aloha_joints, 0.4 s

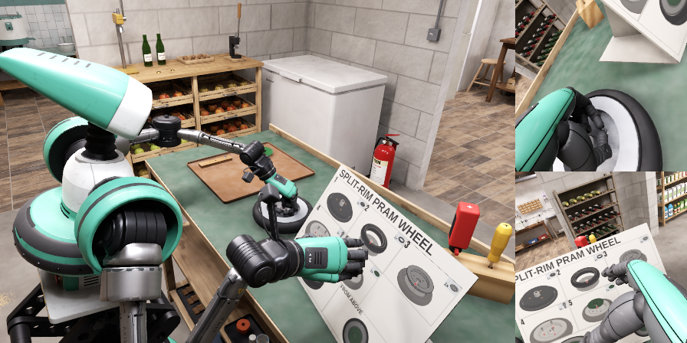R joints -15 36 76 139 79 -77 61, 376 -433 1058, 64 52 -56, 68 -73 9, 96, tips 15 -12 123, 21 106 124, 4 106 125, -13 107 122, -28 104 102. L joints 94 23 -87 92 69 -55 21, 552 -79 848, 1 -1 -100, -63 78 -1, 0, tips 18 -35 106, 19 -54 108, 7 -43 68, -10 -41 61, -22 -40 55. Torso joints 172. Base. Camera -52 -812 1523, 50 72 -48, 82 -57 0
[1.646, 0.401, -1.512, 1.603, 1.213, -0.958, 0.374, 0.00, 0.018, -0.035, 0.106, 0.019, -0.054, 0.108, 0.007, -0.043, 0.068, -0.010, -0.041, 0.061, -0.022, -0.040, 0.055, -0.256, 0.635, 1.334, 2.435, 1.371, -1.343, 1.063, 1.00, 0.015, -0.012, 0.123, 0.021, 0.106, 0.124, 0.004, 0.106, 0.125, -0.013, 0.107, 0.122, -0.028, 0.104, 0.102, 0.172, 0.000, 0.000, 0.000]

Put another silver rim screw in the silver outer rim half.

[1.636, 0.401, -1.515, 1.597, 1.206, -0.949, 0.370, 0.01, 0.018, -0.034, 0.106, 0.019, -0.055, 0.108, 0.007, -0.044, 0.069, -0.010, -0.041, 0.061, -0.021, -0.039, 0.056, -0.256, 0.636, 1.333, 2.434, 1.370, -1.343, 1.064, 1.00, 0.015, -0.012, 0.123, 0.021, 0.106, 0.124, 0.004, 0.106, 0.125, -0.013, 0.107, 0.122, -0.028, 0.104, 0.102, 0.172, 0.000, 0.000, 0.000]
